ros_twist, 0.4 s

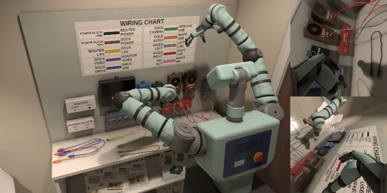R 534 -81 606, 44 -29 -85, 27 94 -19, 81, tips 13 -10 103, 18 89 104, 3 90 105. L 507 135 224, 19 30 -93, -85 52 0, 8, tips 15 -25 91, 15 -54 92, 5 -36 62. Base. Camera -504 613 921, 82 -31 -48, -35 -94 1

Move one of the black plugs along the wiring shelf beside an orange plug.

right_twist: {linear: {x: 0.001, y: 0.000, z: 0.000}, angular: {x: 0.00, y: 0.00, z: 0.00}}
right_gripper: {position: 0.081}
right_thumb: {thumb_x: 0.000, thumb_y: 0.000, thumb_z: 0.000}
right_index: {index_x: 0.000, index_y: 0.000, index_z: 0.000}
right_middle: {middle_x: 0.000, middle_y: 0.000, middle_z: 0.000}
left_twist: {linear: {x: 0.000, y: 0.000, z: -0.232}, angular: {x: 0.02, y: 0.00, z: 0.37}}
left_gripper: {position: 0.008}
left_thumb: {thumb_x: 0.000, thumb_y: 0.000, thumb_z: 0.000}
left_index: {index_x: 0.000, index_y: 0.000, index_z: 0.000}
left_middle: {middle_x: 0.000, middle_y: 0.000, middle_z: 0.000}
cmd_vel: {linear: {x: 0.000, y: 0.000}, angular: {z: 0.000}}
